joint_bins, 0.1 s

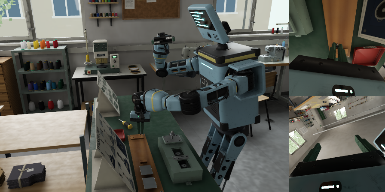R joints 76 33 -24 123 -85 51 13, 367 -47 1433, 20 98 6, -97 19 13, 110. L joints 88 21 -90 72 81 -83 -53, 536 118 940, 1 0 -100, 97 -26 1, 8. Torso joints 512. Base. Camera 701 1368 1619, -14 -93 -34, -99 16 -2

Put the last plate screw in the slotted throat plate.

129 128 128 128 128 128 129 254 129 141 126 143 129 129 116 0 128 128 128 128
